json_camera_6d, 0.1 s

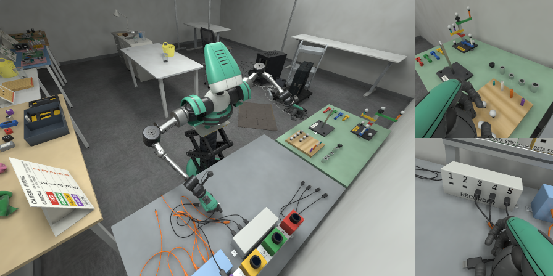R 54 372 966, 33 49 80, 56 59 -59, 18, tips 17 23 107, 17 70 107, 6 44 74, -10 40 66, -22 39 60. L 673 -127 1285, 9 97 25, -98 13 -17, 14, tips 17 -27 107, 17 -68 108, 6 -43 74, -10 -40 66, -21 -39 59. Base. Camera 1748, 2 -74 -68
{"right": {"position": [0.054, 0.372, 0.966], "rotation": [0.760, -0.645, 0.078, 0.557, 0.585, -0.589], "gripper": 0.018, "thumb": [0.017, 0.023, 0.107], "index": [0.017, 0.070, 0.107], "middle": [0.006, 0.044, 0.074], "ring": [-0.010, 0.040, 0.066], "little": [-0.022, 0.039, 0.060]}, "left": {"position": [0.673, -0.127, 1.285], "rotation": [0.201, 0.224, -0.954, -0.975, 0.135, -0.174], "gripper": 0.014, "thumb": [0.017, -0.027, 0.107], "index": [0.017, -0.068, 0.108], "middle": [0.006, -0.043, 0.074], "ring": [-0.010, -0.040, 0.066], "little": [-0.021, -0.039, 0.059]}, "base": [0.000, 0.000, 0.000]}

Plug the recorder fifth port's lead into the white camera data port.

{"right": {"position": [0.051, 0.378, 0.969], "rotation": [0.613, -0.772, 0.166, 0.736, 0.483, -0.474], "gripper": 0.011, "thumb": [0.017, 0.024, 0.107], "index": [0.017, 0.070, 0.108], "middle": [0.006, 0.044, 0.073], "ring": [-0.009, 0.040, 0.066], "little": [-0.021, 0.039, 0.060]}, "left": {"position": [0.673, -0.127, 1.285], "rotation": [0.201, 0.224, -0.954, -0.975, 0.135, -0.174], "gripper": 0.013, "thumb": [0.017, -0.027, 0.107], "index": [0.017, -0.068, 0.108], "middle": [0.006, -0.043, 0.074], "ring": [-0.010, -0.040, 0.066], "little": [-0.021, -0.039, 0.059]}, "base": [0.000, 0.000, 0.000]}
